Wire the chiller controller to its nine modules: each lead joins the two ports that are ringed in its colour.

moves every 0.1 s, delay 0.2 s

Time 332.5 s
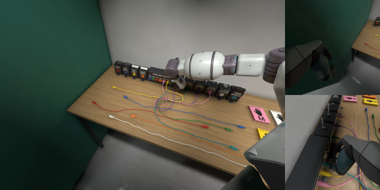C547 R567657416485585550584538461000t523545633i527572636m509556579e631557335 L363557277521598495561483423006t524461633i526422635m509446593e351539151 E473547

R502500505t503516492i503484491
Rt504519490i504482489m500500499
Rt504521489i503479487
Rt505523487i504477485
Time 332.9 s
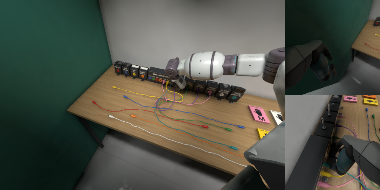C547 R568657417485585550584538460000t523546633i528572636m509556579e631557335 L363557277521598495561483423006t524461633i526422635m509446593e351539151 E473547

Rt506525485i506475483
Rt506526483i506473481
hold
R502500504
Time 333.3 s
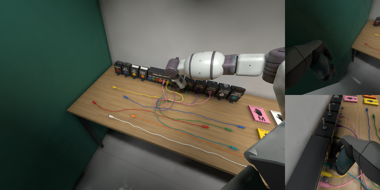C547 R568657417485585550584538461000t523546633i527572636m509556579e630557335 L363557277521598495561483423006t524461633i526422635m509446593e351539151 E473547

R504500507
R504499509
R504499511
R505500511
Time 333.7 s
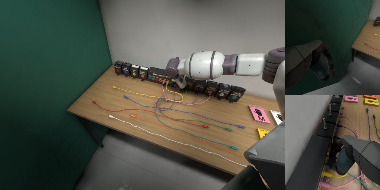C547 R569657419485586549584538461000t521547633i527572636m509556579e630557336 L363557277522598495561483423006t524461633i526422635m509446593e351539152 E473547

R505499509
R504499507
R503499507
hold
